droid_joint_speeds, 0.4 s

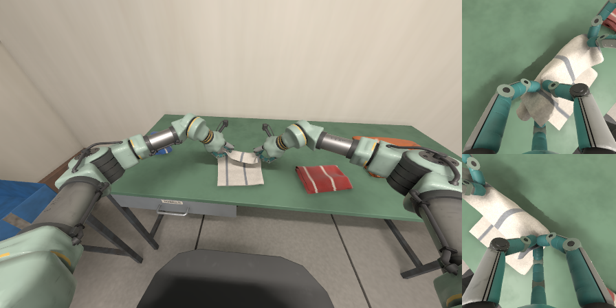R joints 85 32 -93 86 -118 54 -60, 666 -80 915, 46 43 -78, 30 -90 -31, 3, tips 0 -12 143, 7 0 141, -9 3 142. L joints 77 31 -76 85 -127 67 -68, 667 75 924, 45 -43 -78, -31 -90 32, 6, tips 0 15 144, 8 -2 142, -10 -4 143. Torso joints 335. Base. Head 5 40. Camera 112 7 1379, 76 7 -65, 9 -100 0

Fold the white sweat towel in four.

[-0.10, 0.13, -0.05, 0.26, -0.18, -0.17, 0.19, 0.84, 0.000, 0.000, 0.000, 0.000, 0.000, 0.000, 0.000, 0.000, 0.000, -0.15, 0.12, 0.01, 0.26, -0.09, -0.12, 0.09, 0.82, 0.000, -0.002, 0.000, 0.000, 0.000, 0.000, 0.000, 0.000, 0.000, -0.003, 0.000, 0.000, 0.000, 0.00, 0.00]
